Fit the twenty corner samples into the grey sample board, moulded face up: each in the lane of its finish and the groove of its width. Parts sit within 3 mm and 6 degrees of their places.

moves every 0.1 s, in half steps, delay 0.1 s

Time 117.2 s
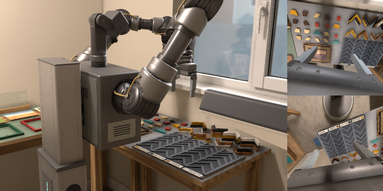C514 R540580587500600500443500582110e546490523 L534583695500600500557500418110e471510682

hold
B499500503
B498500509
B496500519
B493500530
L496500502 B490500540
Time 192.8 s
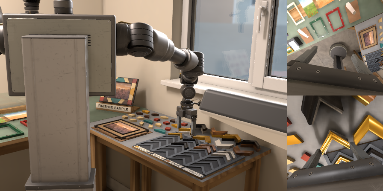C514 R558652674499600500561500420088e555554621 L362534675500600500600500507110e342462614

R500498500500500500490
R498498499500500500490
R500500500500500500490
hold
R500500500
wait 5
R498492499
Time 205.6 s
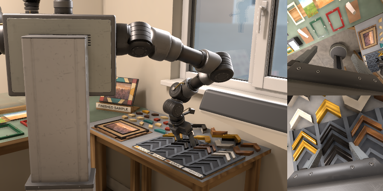C514 R553653634535589530566500425087e578552590 L362534675500600500600500507110e342462614

R500502500500500500510
R500502500500500500508
hold
hold
hold
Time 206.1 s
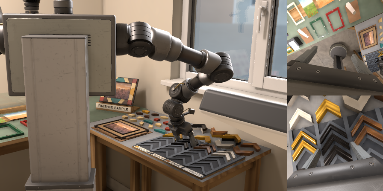C514 R553653634535589530566500425095e577552590 L362534675500600500600500507110e342462614

hold
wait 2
R500486500
R500474500
R506464502
R514466501
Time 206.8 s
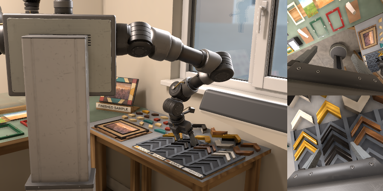C514 R553651634535589531566500425095e578551590 L362534675500600500600500507110e342462614

R537468508
R560476513500498500500
R587484518500496500500
R601492522
R610496524500496500500
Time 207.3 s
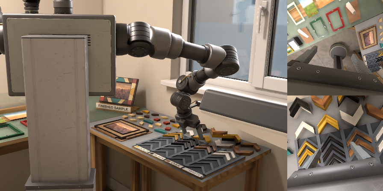C514 R564644636535589531567500425095e582544584 L362534675500600500600500507110e342462614

R612498525500496500500
R610498524500496500500
R609498525500496500500
R607498524501496498500
R601500522501496498500
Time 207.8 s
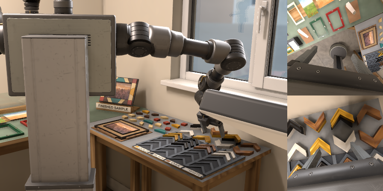C514 R591644642533589531569500428095e585538577 L362534675500600500600500507110e342462614

R581502519
R561506516500498500500
R534508511
R520506507
R506504505
